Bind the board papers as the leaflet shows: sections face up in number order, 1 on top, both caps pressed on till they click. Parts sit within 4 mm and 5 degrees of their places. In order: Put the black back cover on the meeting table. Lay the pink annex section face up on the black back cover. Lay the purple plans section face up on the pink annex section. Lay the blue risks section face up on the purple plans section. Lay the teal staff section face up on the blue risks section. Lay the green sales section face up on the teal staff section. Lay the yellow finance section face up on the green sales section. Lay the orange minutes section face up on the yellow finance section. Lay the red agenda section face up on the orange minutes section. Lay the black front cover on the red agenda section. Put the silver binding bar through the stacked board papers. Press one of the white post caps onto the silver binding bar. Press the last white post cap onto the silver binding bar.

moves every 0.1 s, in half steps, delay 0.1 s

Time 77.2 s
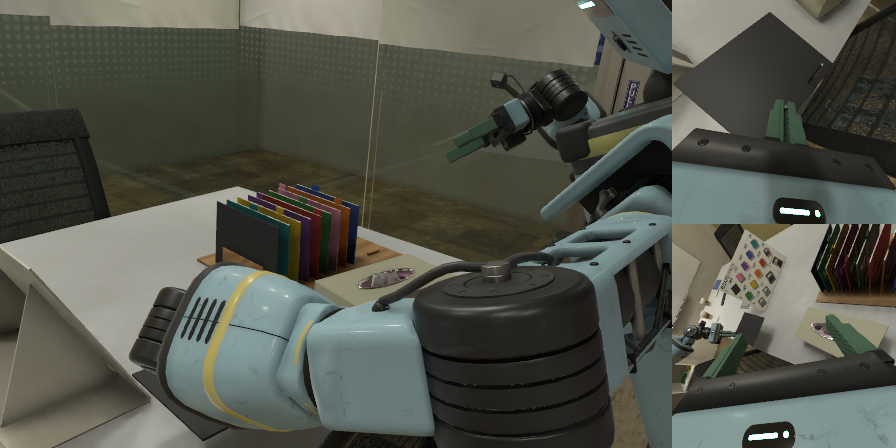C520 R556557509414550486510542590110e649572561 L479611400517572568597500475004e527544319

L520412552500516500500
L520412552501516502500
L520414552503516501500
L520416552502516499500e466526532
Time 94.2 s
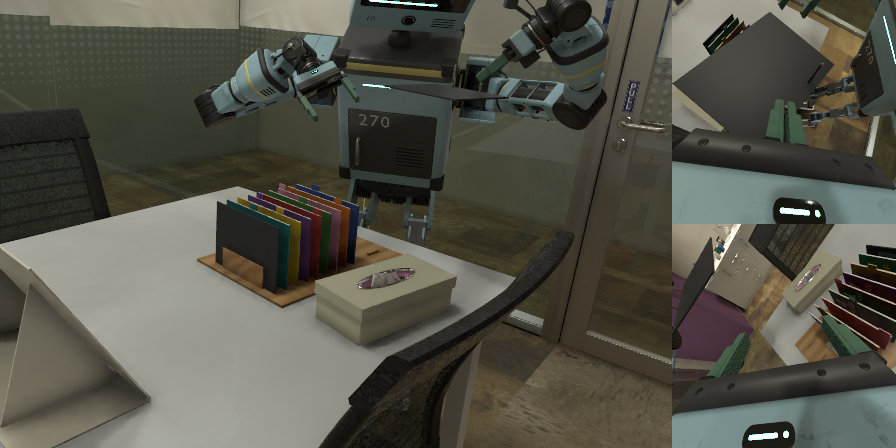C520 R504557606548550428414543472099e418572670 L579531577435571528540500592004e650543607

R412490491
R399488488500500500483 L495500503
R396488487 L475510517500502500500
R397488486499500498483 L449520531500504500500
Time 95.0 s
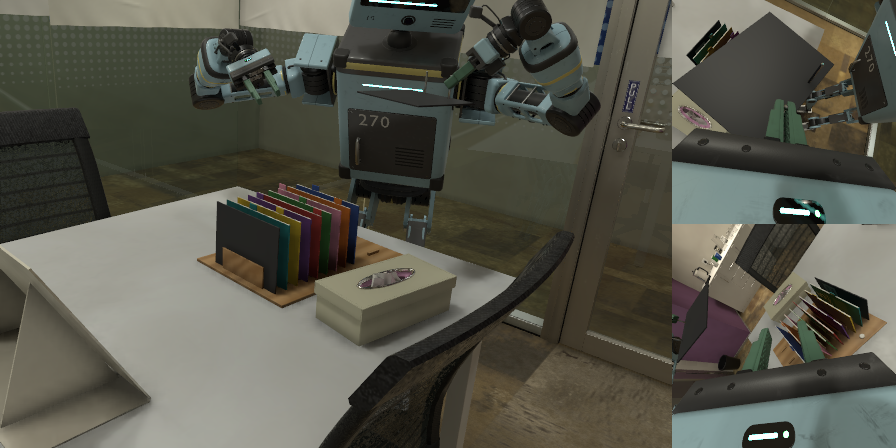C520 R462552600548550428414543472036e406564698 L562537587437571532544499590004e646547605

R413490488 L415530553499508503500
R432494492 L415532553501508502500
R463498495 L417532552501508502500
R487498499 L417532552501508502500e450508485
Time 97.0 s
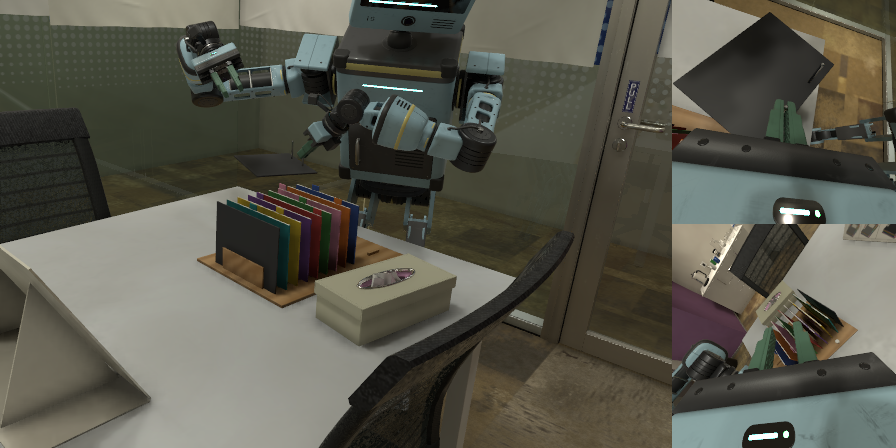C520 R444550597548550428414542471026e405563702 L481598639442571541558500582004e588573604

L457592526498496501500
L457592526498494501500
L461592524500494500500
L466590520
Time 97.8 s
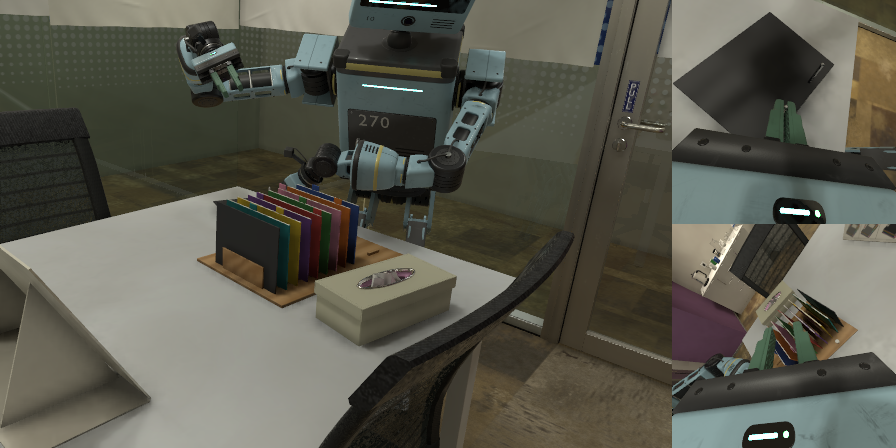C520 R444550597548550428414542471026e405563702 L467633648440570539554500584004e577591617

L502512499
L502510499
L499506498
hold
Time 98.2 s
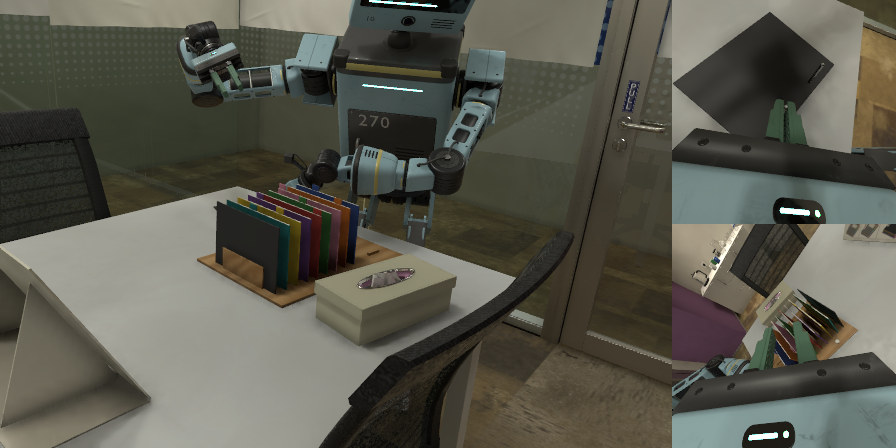C520 R444550597548550428414542471026e405563702 L468637648440570538554500584004e577593619

L500500500500498500500
hold
hold
hold
L500500500500500500526
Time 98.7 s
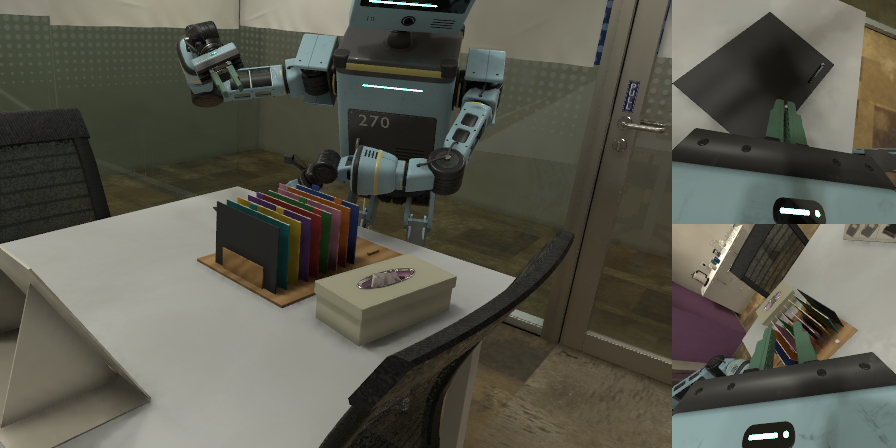C520 R444550597548550428414542471026e405563702 L467637648440570538554500584004e577593619

hold
hold
hold
L505484497
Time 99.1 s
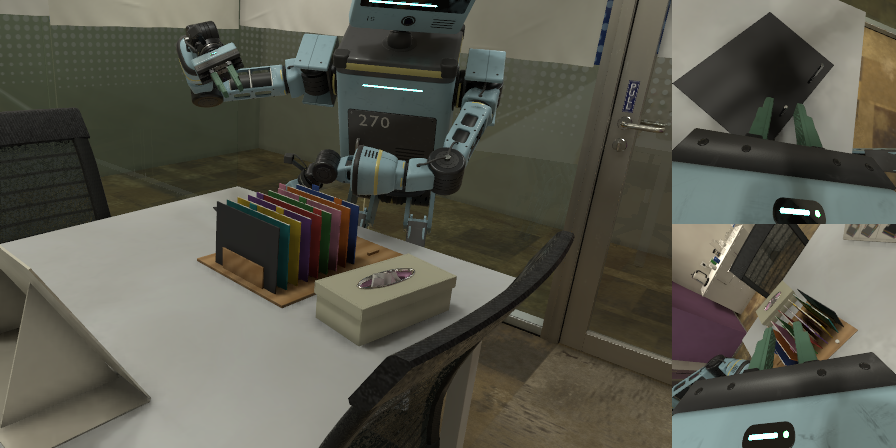C520 R444550597548550428414542471026e405563702 L467637648440570538554500584030e577593619

L513454491
L528428484
L546418479
L564426477
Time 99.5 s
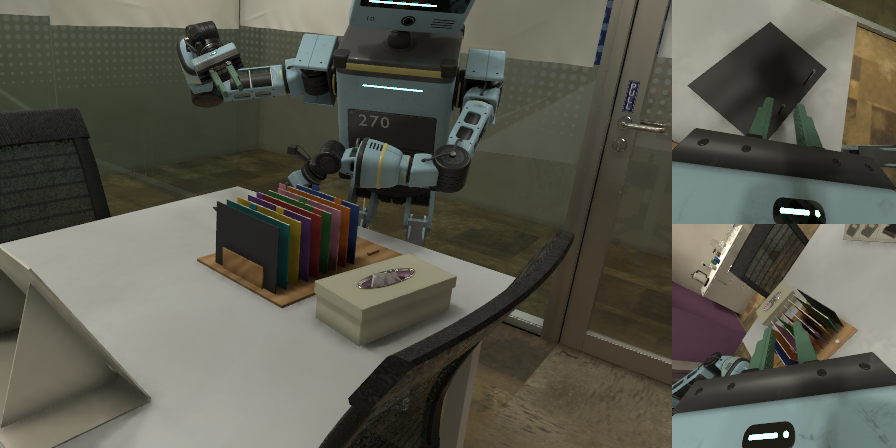C520 R444550597549550428414542471026e405563702 L471628646440570538553500585030e580590615

L582442475e575470460
L592454473500502500503
L594460472
L597464472
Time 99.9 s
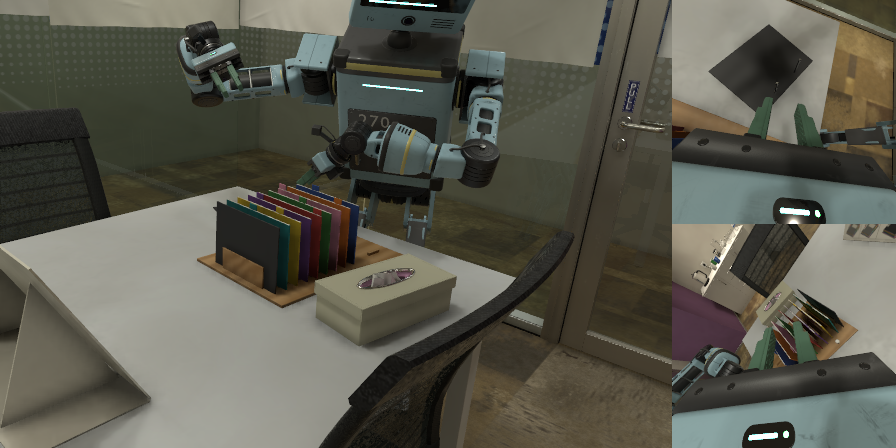C520 R444550597549550428414542471026e405562702 L485616641440571538553500585032e596583606

L597462472
L598462474
L598462474
L597462472499502498503
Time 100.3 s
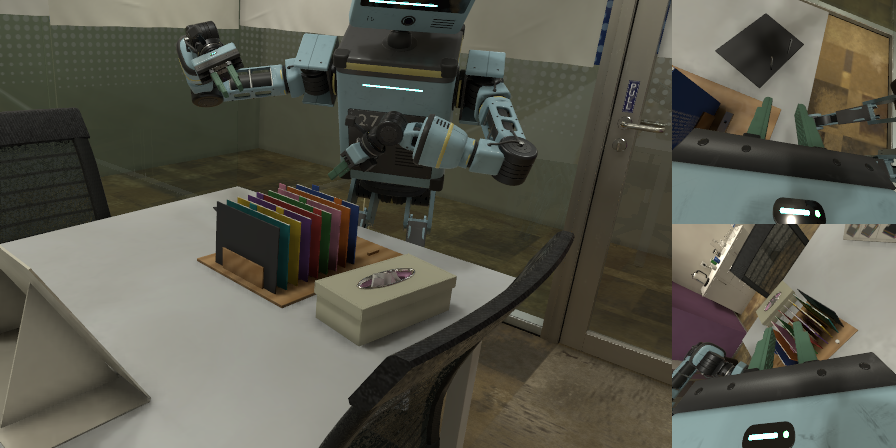C520 R444550597549550428414543471026e405563702 L509606634440570538553500585033e617579604

L597462472e596466511
L597462472e596466518
L597462472e594468526
L598464474e591470533
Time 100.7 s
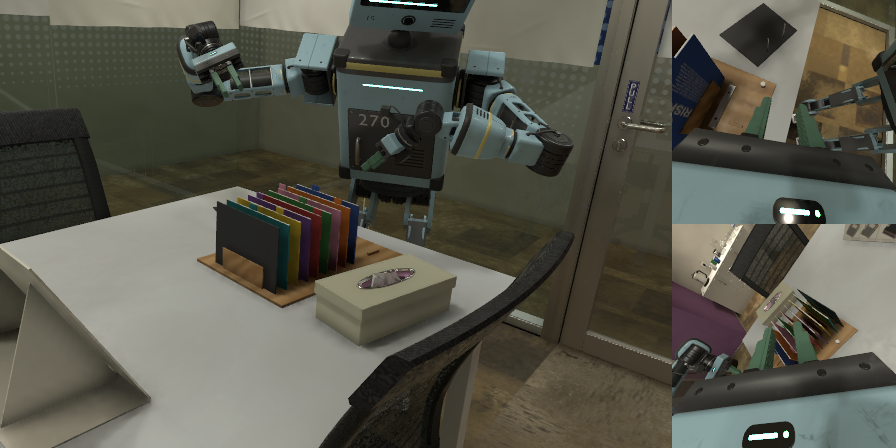C520 R444550597549550428414542471026e405562702 L530597628440571537554501584036e639572606

L598462474e589470540
L597462472502500499503e586472546
L595462473e578466549
L587466476
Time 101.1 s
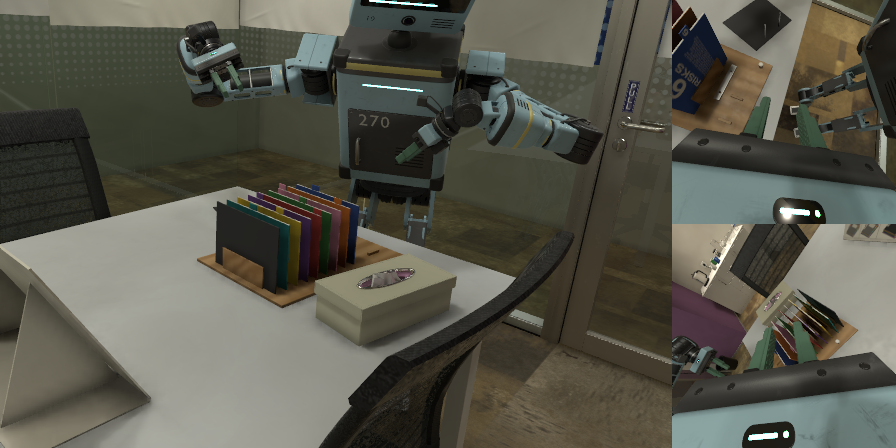C520 R444550597549550428414542471026e405562702 L551588622440571537553500585039e658566615

L574470478500502500500
L549480484
L522492493
hold
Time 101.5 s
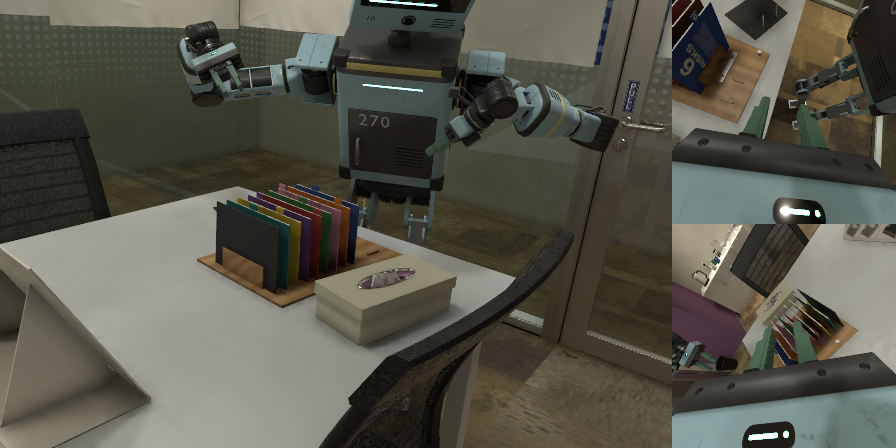C520 R444550597549550428414542471026e405562702 L567582618440571537553501584039e670560624

L500500500
hold
R500500500
R499500498500502500500
R497502492500504500500
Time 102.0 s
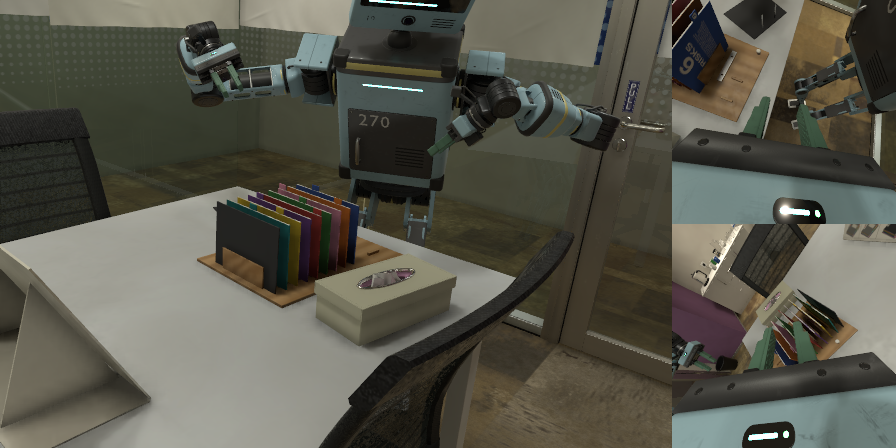C520 R444550597548550428414542471026e405562702 L568582618440571538554500584039e670560624

R497502488498506501500
R496504483496508501500
R496504479496510501500
R495504474496512501500
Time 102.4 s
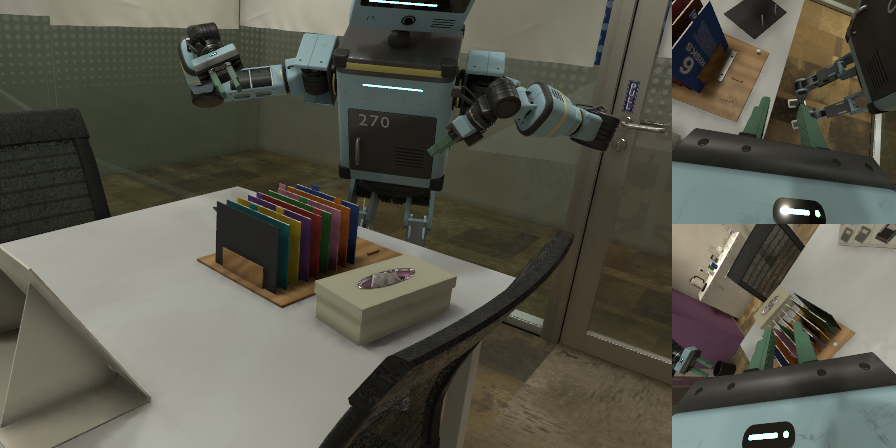C520 R443550595545549425413542475026e406563701 L568582618440571538554500584039e670560624

R496502472493514500500e502502492
R496500469490514499500e501500494
R497500466488516501500e502502489
R498498465487516502500e503504486
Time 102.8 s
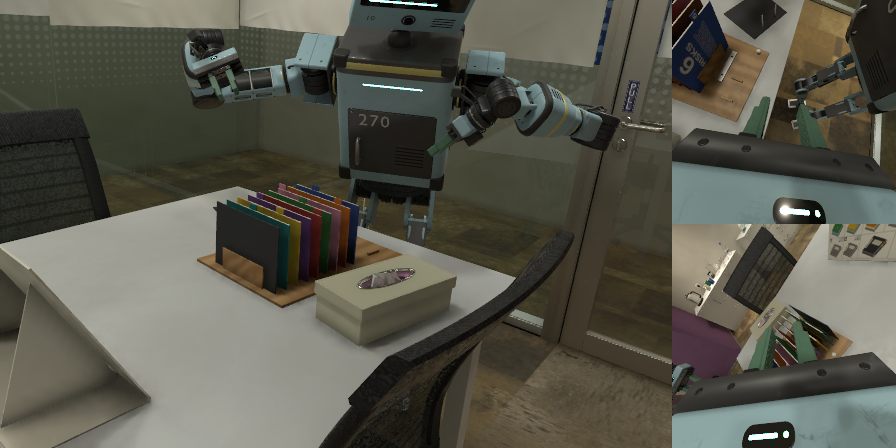C520 R443551589537545419411541481026e406564699 L568582618440571538554500584039e670560624

R502494463486514500500e503504486
R506488462483514499500e503504483
R512486463478512500500e503506483
R517482465476510499500e505508482
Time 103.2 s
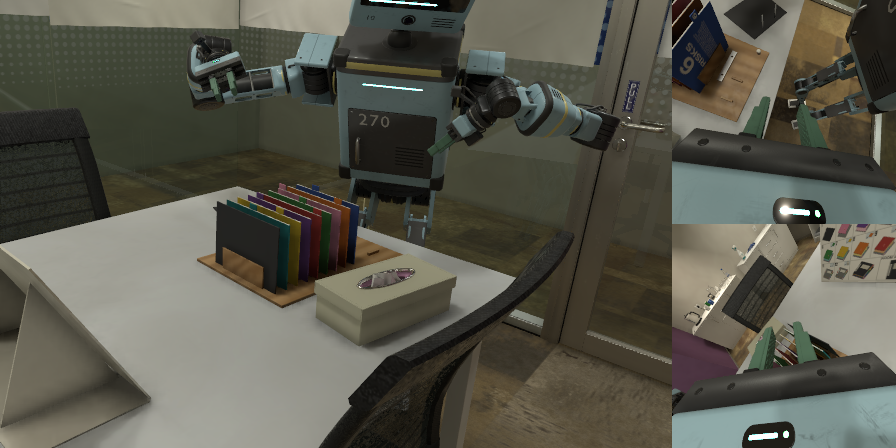C520 R443550581529537412409539486026e407565695 L568582618440571538554500584039e670560624

R522474468473508499500e505506482
R529468471472504497500e506504480
R534462475470500498500e506502480
R540454481467496498500e504498481
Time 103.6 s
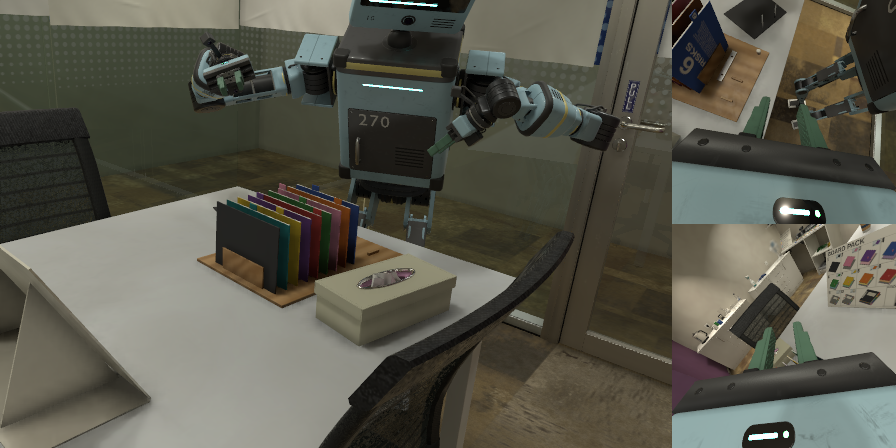C520 R448544573523516404409538485026e408566691 L568582618440571538554500584039e670560624

R550452489467492498500e504496481
R554450495467488498500e504494481
R555440504466482499500e502486484
R558442512467478500500e500482486
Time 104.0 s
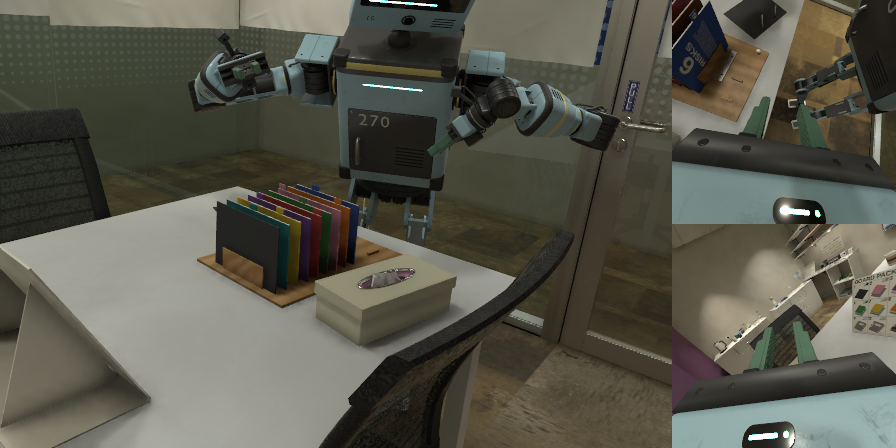C520 R457535570527495404410535473026e409565687 L568582618440571538554500584039e670560624

R563448519471474503500e499480488
R567460525476468507500e499480488
R569472529482466512500e501478487
R571492532488464515500e501478490
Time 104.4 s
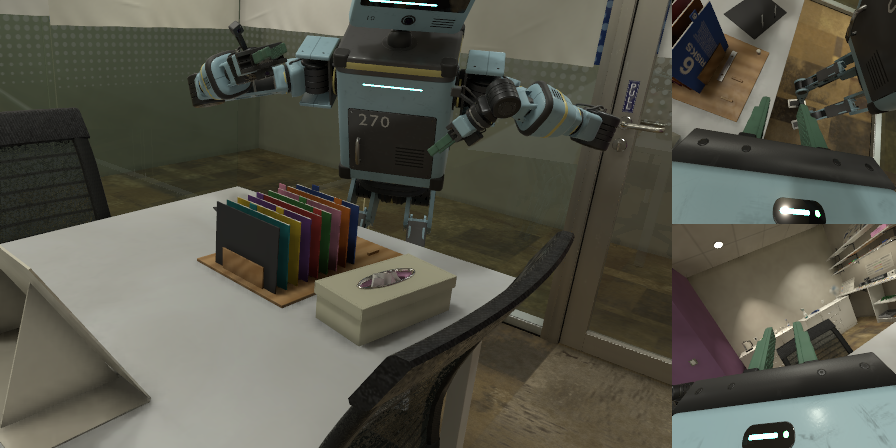C520 R473522574547472416419523447026e409561684 L568582618440571538554500584039e670560624

R573504534495464518500e501476490
R568526534501466523500e501476490
R563540533506466527500e498476494
R551550531513470530500e500476493
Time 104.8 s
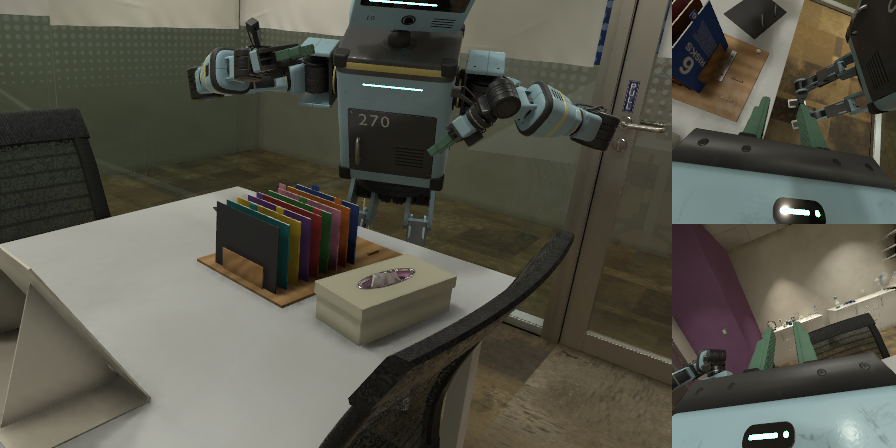C520 R486522581568474431431511428026e409556682 L568582618440571538554500584039e670560624

R542560527516476532500e501478494
R530568523519480536500e501476494
R517574518521484536500e501476494
R504576514524490537500e499478498
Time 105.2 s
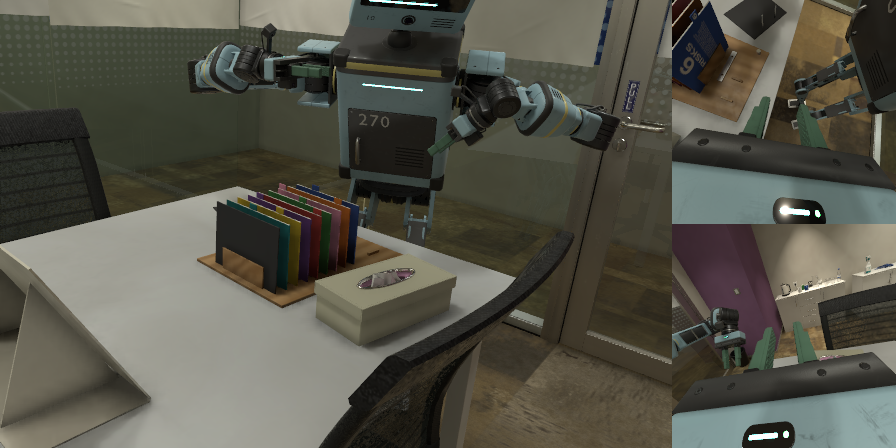C520 R498536588585502448448504415026e409551680 L568582618440571538554500584039e670560624

R493574512524496537500e501478497
R481572508524502537500e502478496
R473566503523506535500e500480500
R468562502521508532500e500484500
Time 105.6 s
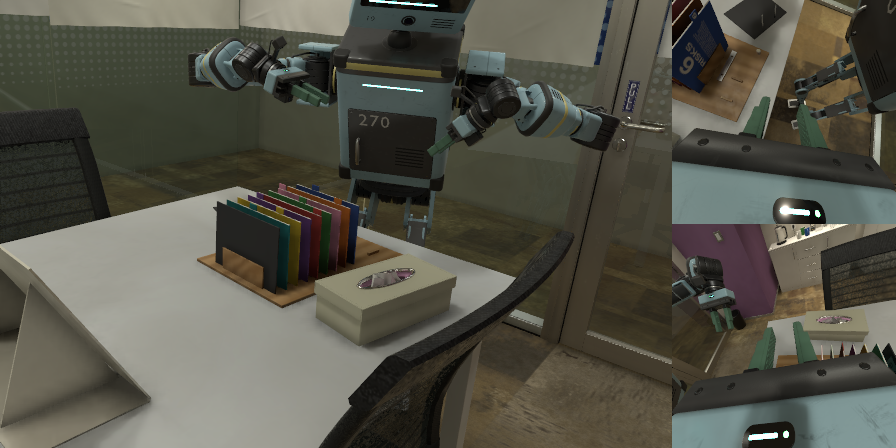C520 R497552591582534454450505414026e409546680 L568582618440571538554500584039e670560624

R465554502520510530500e500486500
R461546499519512528500
R462540497515512526500
R463534498513512523500
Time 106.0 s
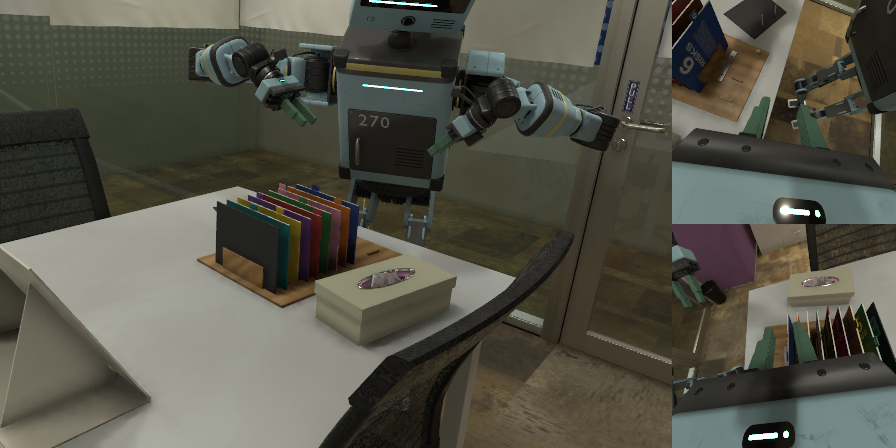C520 R489565591568558455442505418026e409543680 L568582618440571538554500584039e670560624

R466526499510512519500
R470522498508512516500
R476516497506510513500
R482512498504506509500
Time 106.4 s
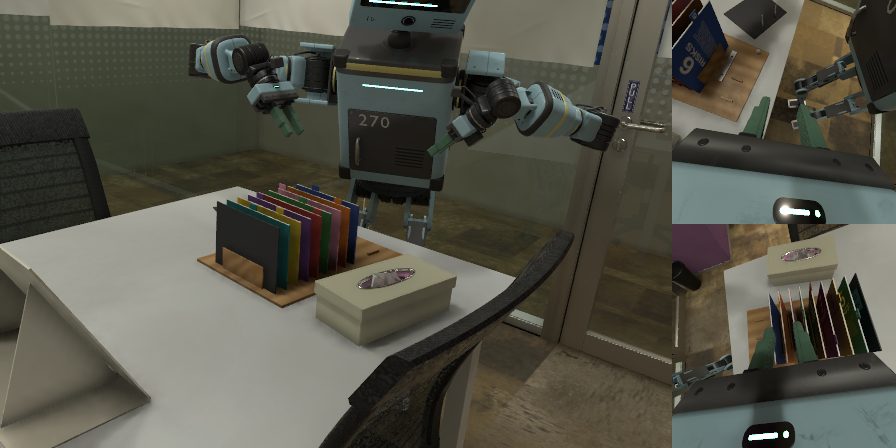C520 R482571590554571455435502424026e410541680 L568582618440571538554500584039e670560624

R487506499502504506500
hold
hold
R500500500
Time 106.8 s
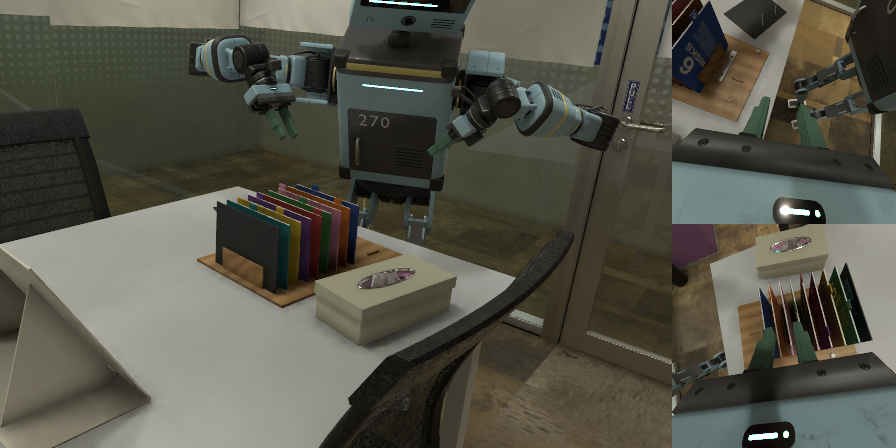C520 R479573590549574454432500427026e410540680 L568582618440571538554500584039e670560624

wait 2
R500526500
R500556500
R500576500
R500582500
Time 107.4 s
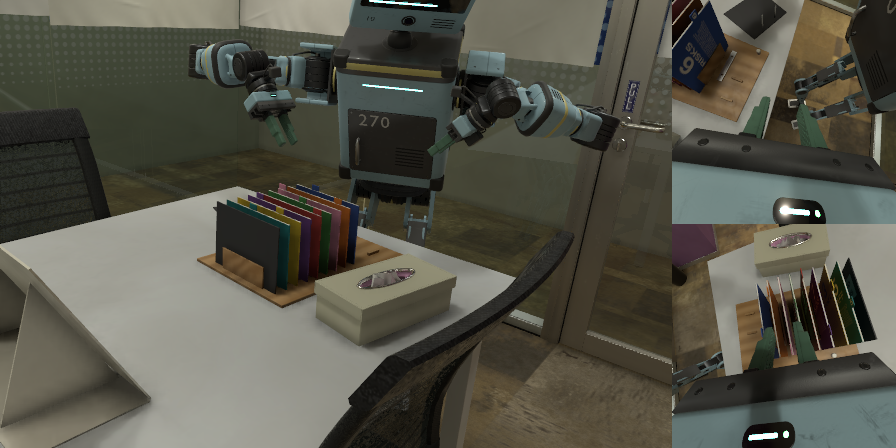C520 R479578590549574454432500427026e409542680 L568582618440571538554500584039e670560624

R500572500
R498552501501500502500
R500530500
R500514500
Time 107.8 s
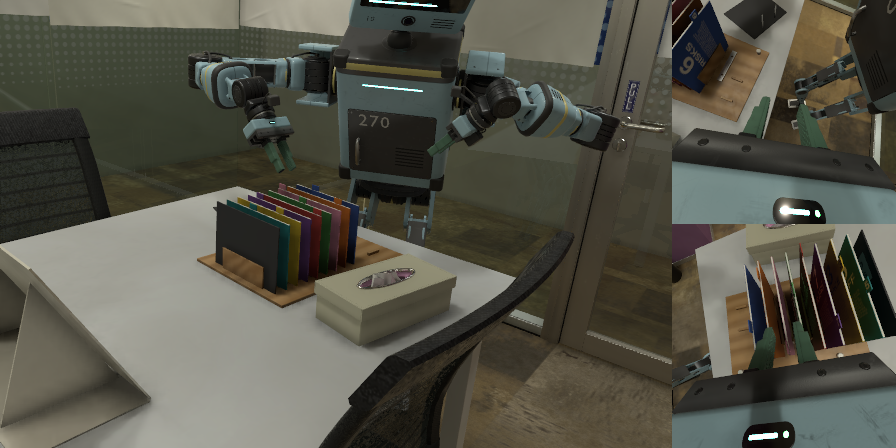C520 R479593590549574455432500427026e409548680 L568582618440571538554500584039e670560624

hold
hold
hold
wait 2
R508512494500500500495e503498491
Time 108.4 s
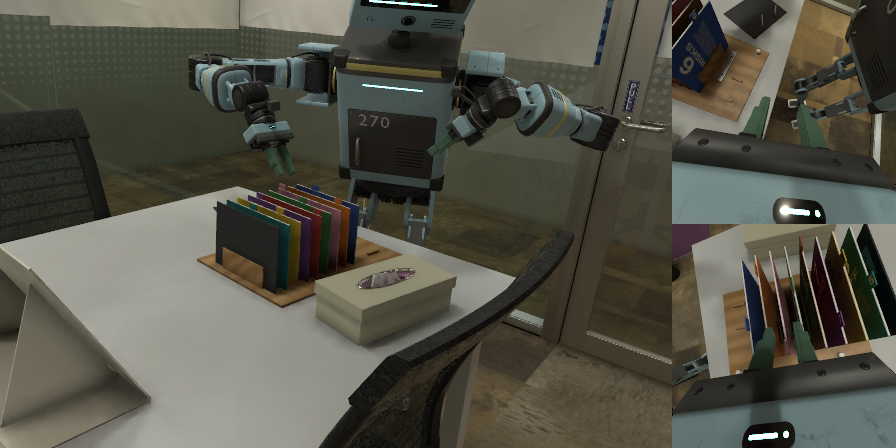C520 R479595590549575455432500427026e409549680 L568582618440571538554500584039e670560624

R518526488500500500492e508502480
R523534485e513508472
R522534483
R522540483
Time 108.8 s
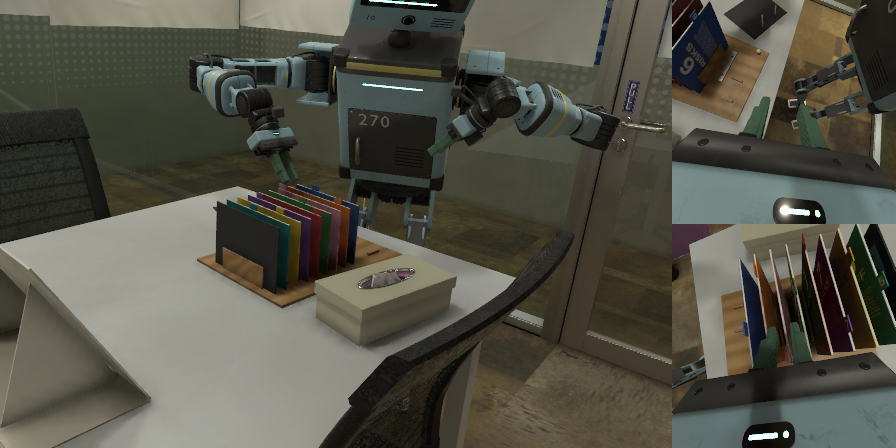C520 R482600588549575455432500426018e411549676 L568581618440571538554500584039e670560624

R523540477
R523538477
R521532481
R511520491
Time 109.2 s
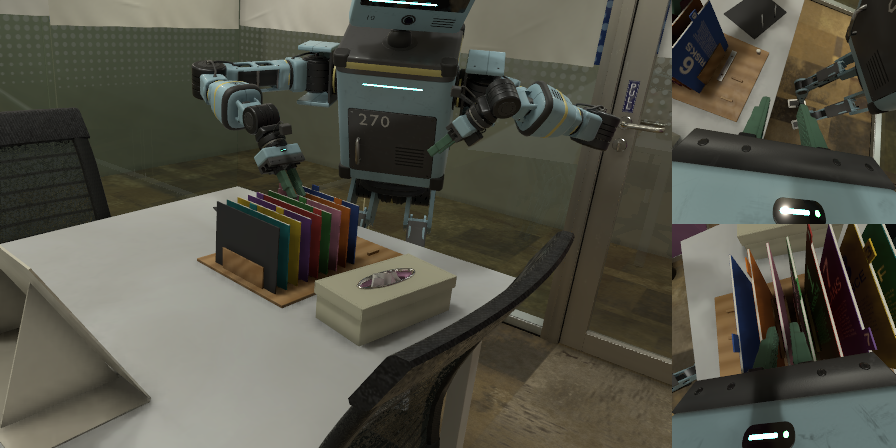C520 R487608583549575455432500426018e414553669 L568582618440571538554500584039e670560624

R502506496 L500500500
hold
R500500500500500500482
hold
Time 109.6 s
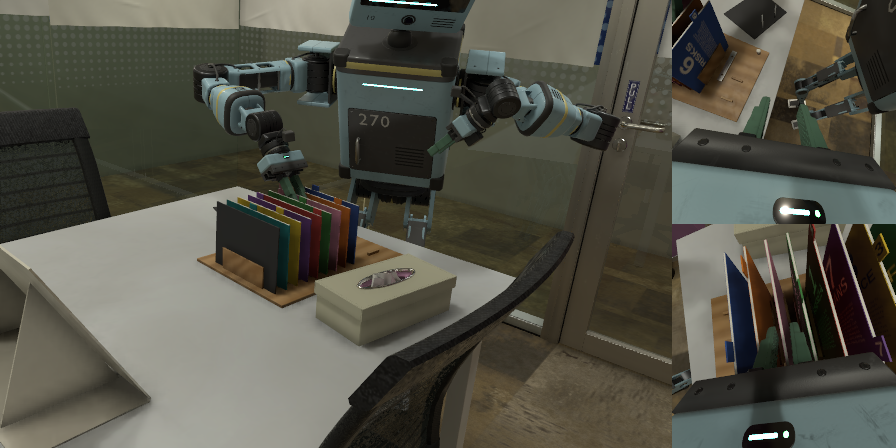C520 R489611582549575455432500426018e416554668 L568582618440571538554500584039e670560624

hold
hold
hold
hold
R500466500
